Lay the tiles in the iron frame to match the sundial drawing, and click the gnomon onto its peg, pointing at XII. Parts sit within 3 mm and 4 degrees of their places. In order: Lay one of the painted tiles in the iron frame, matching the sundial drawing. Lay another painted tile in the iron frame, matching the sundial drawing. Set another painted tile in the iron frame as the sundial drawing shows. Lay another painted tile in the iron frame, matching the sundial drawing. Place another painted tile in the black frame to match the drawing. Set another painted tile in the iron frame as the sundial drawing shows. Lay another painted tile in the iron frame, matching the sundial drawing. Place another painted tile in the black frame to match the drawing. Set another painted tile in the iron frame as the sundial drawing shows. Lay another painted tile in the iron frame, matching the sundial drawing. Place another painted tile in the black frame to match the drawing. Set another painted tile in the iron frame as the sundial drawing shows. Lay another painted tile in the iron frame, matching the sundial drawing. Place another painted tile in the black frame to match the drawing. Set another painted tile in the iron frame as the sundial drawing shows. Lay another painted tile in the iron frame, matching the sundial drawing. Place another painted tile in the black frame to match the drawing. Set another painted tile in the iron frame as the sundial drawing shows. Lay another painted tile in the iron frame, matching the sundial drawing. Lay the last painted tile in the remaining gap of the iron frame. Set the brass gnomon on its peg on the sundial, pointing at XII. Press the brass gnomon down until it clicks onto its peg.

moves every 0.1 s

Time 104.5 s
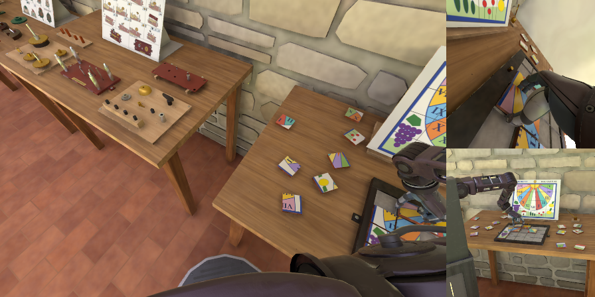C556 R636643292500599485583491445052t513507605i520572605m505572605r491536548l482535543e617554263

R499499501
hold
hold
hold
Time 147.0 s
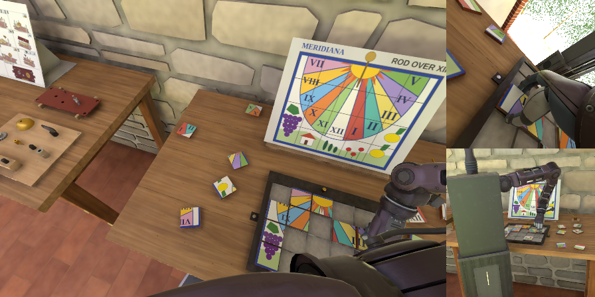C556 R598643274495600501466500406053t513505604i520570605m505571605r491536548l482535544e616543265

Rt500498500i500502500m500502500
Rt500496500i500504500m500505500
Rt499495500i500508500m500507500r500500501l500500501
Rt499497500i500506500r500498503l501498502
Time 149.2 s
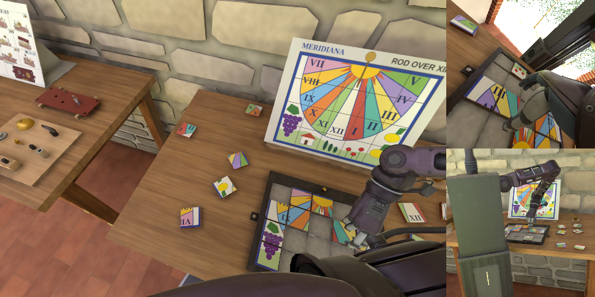C556 R583634282498600501449500414074t513495604i520582605m505583605r492534556l482532550e615540265

R447495529499520498500
R447498530499521499500
R448500531499521500500
R448500531500521500500
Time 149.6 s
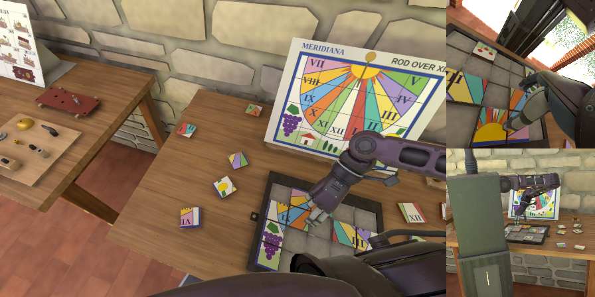C556 R564634293500600500427500431074t513495604i520582605m505583605r492534556l482532550e616559265

R448500532500521500500e486558511
R449500532501521500500e483542519
R449500533500521500500e481532525
R449500534500521500500e478530527
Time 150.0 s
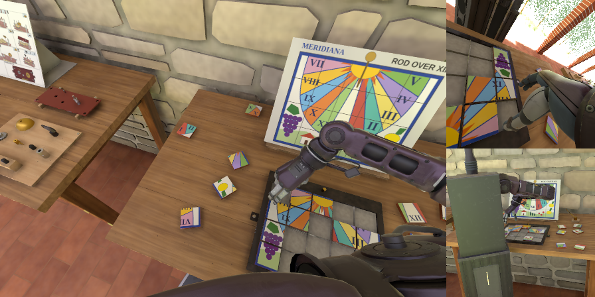C556 R545633305500600499412500453074t513496604i520582605m505583605r492534556l482532550e610578271

R450500535500521500500e475530527
R450501535501521500500e474523528
R451501535501521500500e472519528
R452500536501521500500
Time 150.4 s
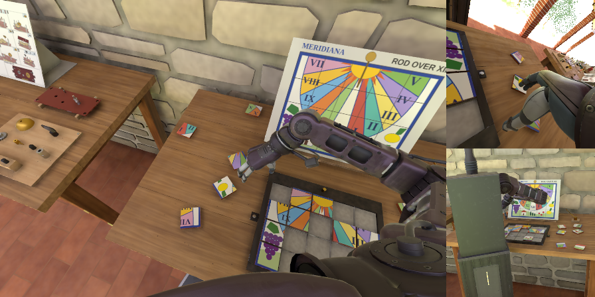C556 R527634319501600499402501479074t513495604i520582605m505583605r492534556l482532550e600588283

R453500536501521501500
R453500537501522501500
R454501537501521500500
R454501538501521500500
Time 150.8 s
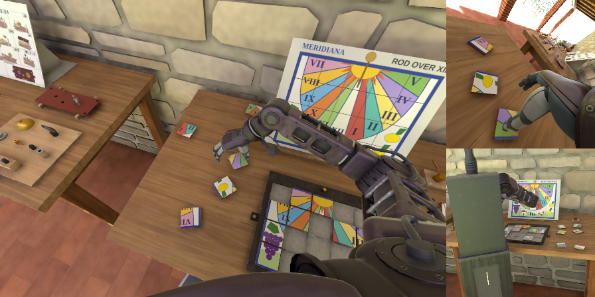C556 R509633334500600499400500506074t513495604i520582605m505583605r492534556l482532550e586595293

R455501539501521500500
R455501539501521500500
R456501540501519500500
R457501540501517500500
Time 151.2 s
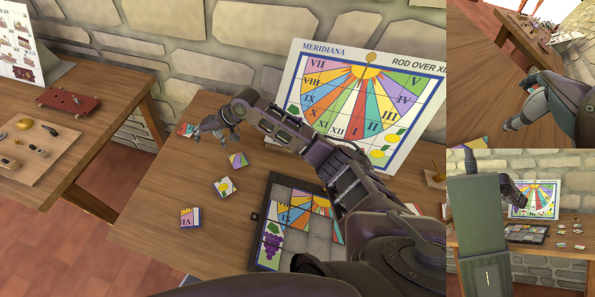C556 R492634349500600499405500532074t513496604i520582605m505583605r492534556l482532550e568598302

R458501540501513500500
R459502541501510500500
R463505538501506499500
R467508534
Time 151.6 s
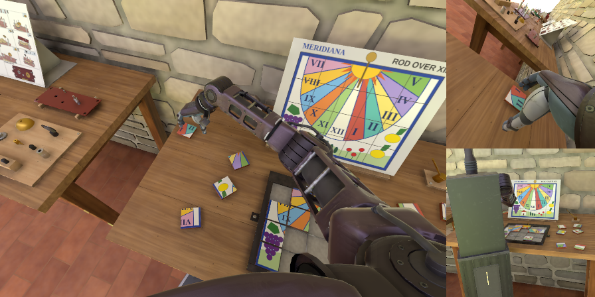C556 R477634364500600499410501543074t513496604i520582605m505583605r492534556l482532550e548595309

R476511526
R483511518
R491510511
R496508506
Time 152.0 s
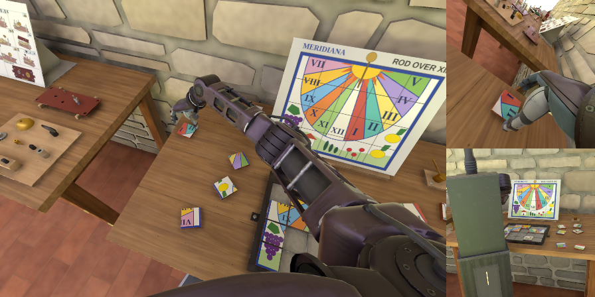C556 R471638371500600499410501543074t513496604i520582605m505583605r492534556l482532550e535591312

R499505502501501500500
hold
hold
hold
hold
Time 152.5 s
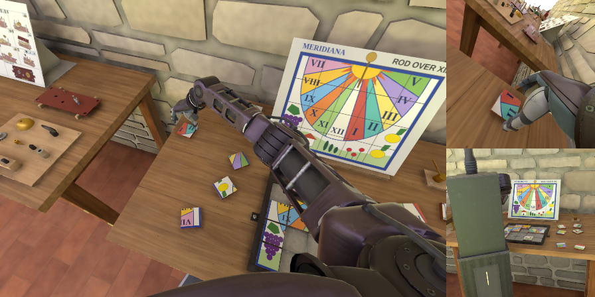C556 R471639372500600500410500544074t513496604i520582605m505583605r492534556l482532550e534591312

hold
R500508499t500506500i500494500m500495500
R500516499501499501500
R500520499
R500517499t500505500i500495500m500495500
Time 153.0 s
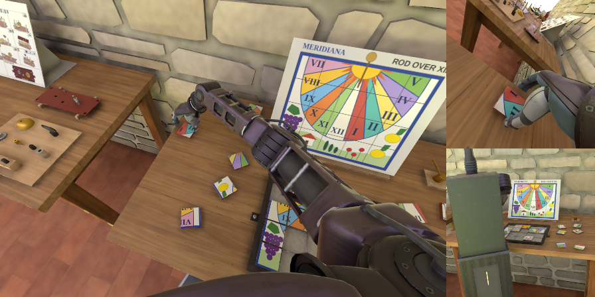C556 R471643372499600500410499543065t513501604i520577605m505578605r492534556l482532550e532592311

R500512499t500506500i500494500m500495500
R500507498m500495500
R499503499t500505500i500495500m500495500
Rt500501500i499500500m500495500
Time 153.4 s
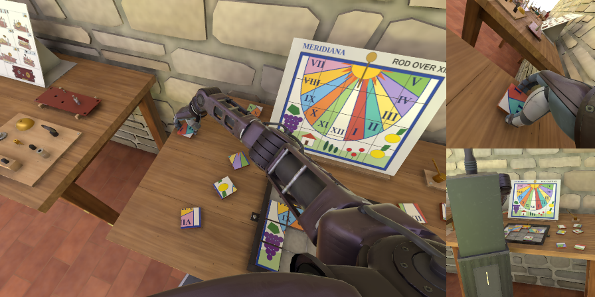C556 R471647372499600500410499543054t513506604i520572605m505573605r492534556l482532550e531593310

Ri500499500m500499500
R500500499t500506500i500497500m500499499r500500499
Rt500512500i500495500m500497499r500500498l501501498
Rt500514499i499493500m500495499
Rr500500497
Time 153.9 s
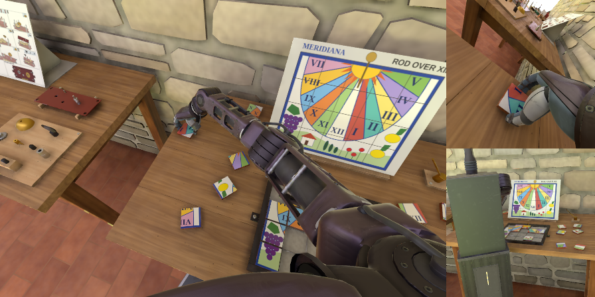C556 R471647372499600501410499543052t513507604i520572605m505572605r492534554l482533549e531593310

Rt501513499i499492500m500493499l500500498
Rr500500498
Rr500500498l500500498
Rr500500498l500500498
R500495499t500511500i500493500m500495500r500500498
R500487499t500510500i500494500r500500498l500501498
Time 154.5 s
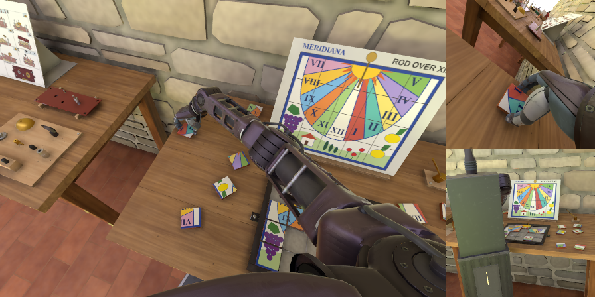C556 R471647372499600501410499543052t513507605i520571605m506572605r492533550l482533545e531593310

R503478498r500501498
R508471495500499500500t501510500i499495500m500496500
R519472491l500501499
R531476486t501509500r500501499
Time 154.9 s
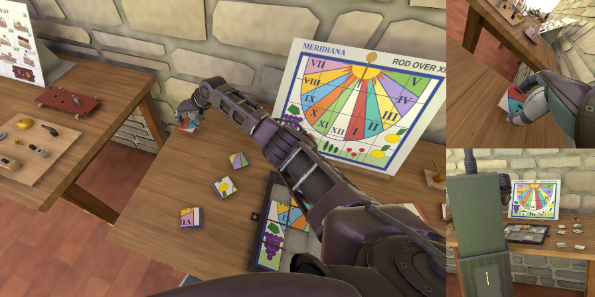C556 R476637370499600501409499542052t513507605i520571606m506572606r492534548l482535543e539593311

R542484480499499499500
R550491475r500501499
R554497472e561507483
R556500470499499500500
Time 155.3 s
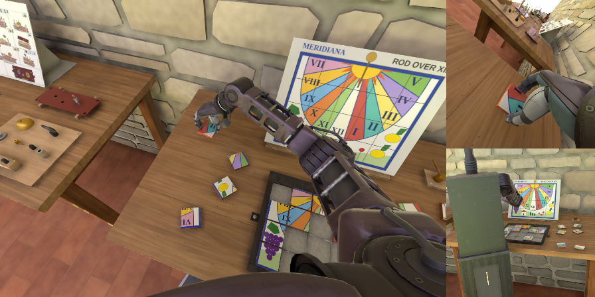C556 R494633361500600501409500542052t513507605i520571606m506572606r492535547l482535543e559596307

R554500468499498500500
R554500466
R552500465
R551500463499499500500
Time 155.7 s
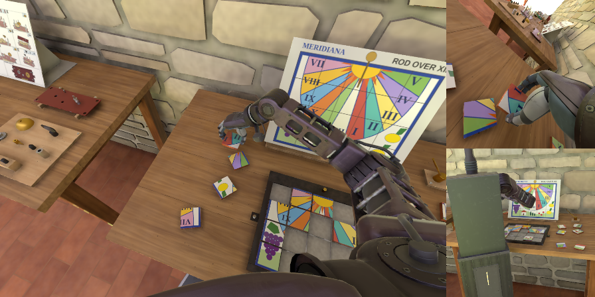C556 R515633348500600501408500540052t513507605i520571606m506572606r492535547l482535543e581596296

R550499462499498500500
R548500461
R548500459
R546500457499499500500
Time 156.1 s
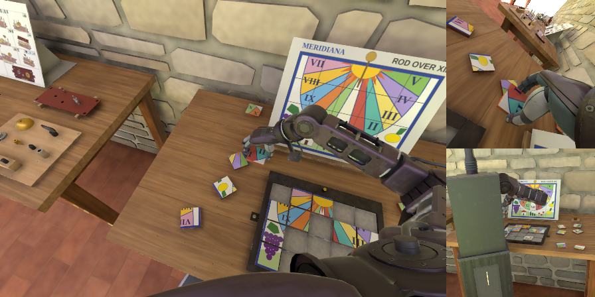C556 R533633333500600500408500539052t513507605i520571606m506572606r492535547l482535543e600589281

R544500456
R543500454499498500500
R542500453
R539500453500498500500
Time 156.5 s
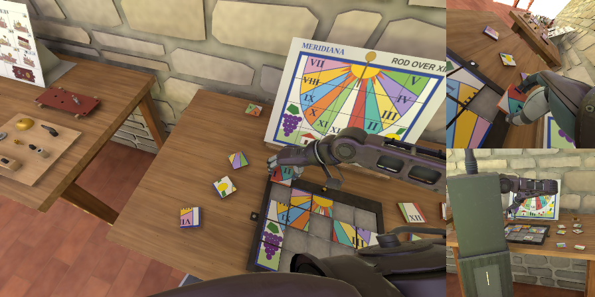C556 R549634316500600500407500537052t513507605i520571606m506572606r492535547l482535543e614569267

R537500451
R536499450499499500500
R535499450499499499500
R534500451
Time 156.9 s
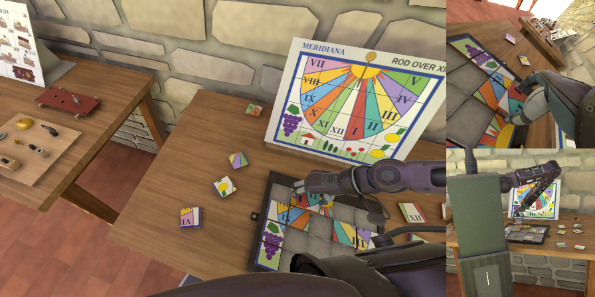C556 R563633297500600500406500535052t513507605i520571606m506572606r492535547l482535543e616541262

R532500449
R530500447500499500500
R527502446
R522506450499498500500
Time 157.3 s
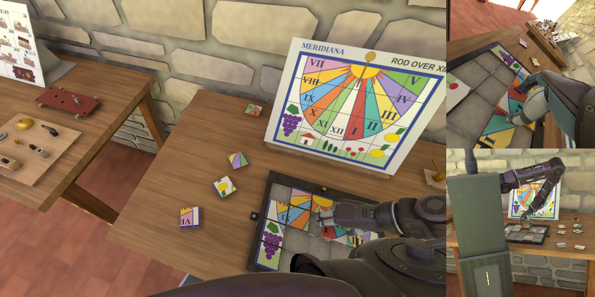C556 R574634277500600501406500535052t513507605i520571606m506571606r492535547l482535543e617535244

R517509458
R512510469
R508510479
R505508488
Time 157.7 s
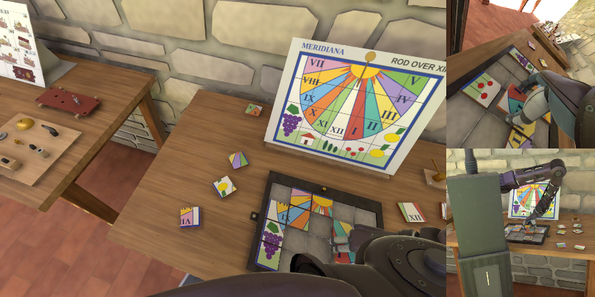C556 R579638266500600500406500534052t513507605i520571606m506572606r492535547l482535543e616536232

R502505495
R500502499
hold
hold
Ri500496499m499497499r500500501
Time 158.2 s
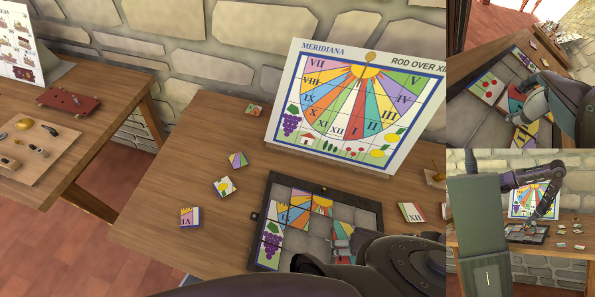C556 R580639265500600500406500534052t513507605i520571606m506572606r492535547l482535543e616537232

hold
hold
R499500501
hold
hold
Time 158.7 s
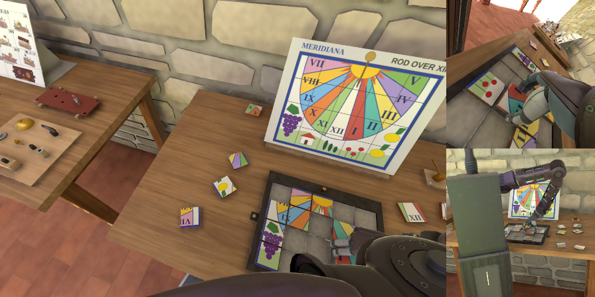C556 R580639265500600500406500534052t513507605i520572605m505572605r492535548l482535543e616537232

R499499501
Rt500508499
R499500501
R498504501
R498509501501500500500
R498511501
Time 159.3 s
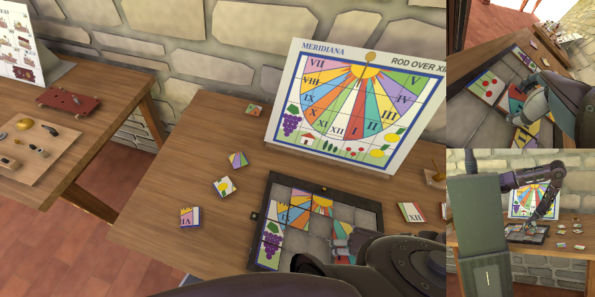C556 R579640266500600500406500534052t513507604i520572605m505572605r492535548l482535543e617538232

R498510501
R498507501
R498504501
hold
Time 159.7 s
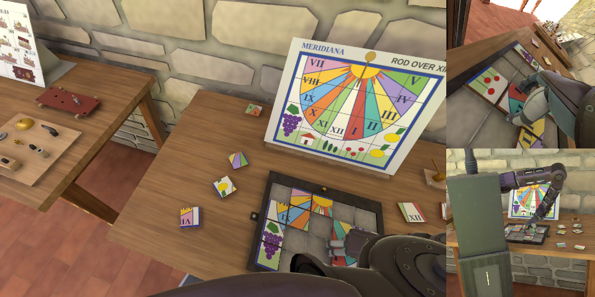C556 R579643266500600501406500534052t513507604i520572605m505572605r492535548l482535543e617541233

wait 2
Rt500505500i500497500m500498500
Rt500501500i500499500m500499500
Rt500498500i500502500m500502500
Rt500496500i500504500m500504500
Rt500495500i500507500m500506500r500500501l500500501
